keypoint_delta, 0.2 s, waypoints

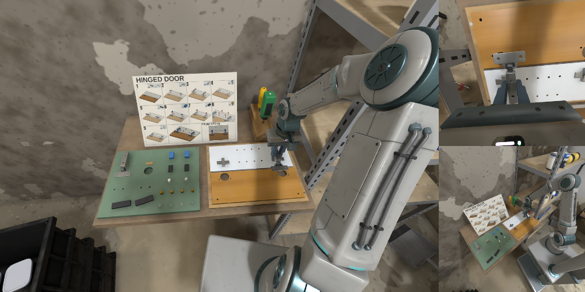R 223 618 474, 0 100 0, -100 0 -8, 19. Base. Camera 687, 0 77 64, 100 0 0

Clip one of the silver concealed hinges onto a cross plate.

R522517501481500497518500500
